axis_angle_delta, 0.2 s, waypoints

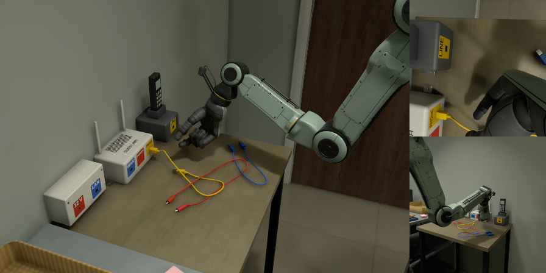R 660 -1 866, 54 73 -43, -8 -46 -88, 11, tips 19 35 149, 21 77 150, 8 53 89, -13 48 79. Base. Camera 133 1035 1608, 34 -78 -53, -92 -40 0

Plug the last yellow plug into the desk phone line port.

position: -1.2 0.5 0.1; rotation: -0.94 -0.25 0.23 8.8; gripper: 1.0; thumb: 0.0 0.1 0.0; index: 0.0 0.1 0.0; middle: 0.0 0.0 0.0; ring: 0.0 0.0 -0.1
base: 0.0 0.0 0.0
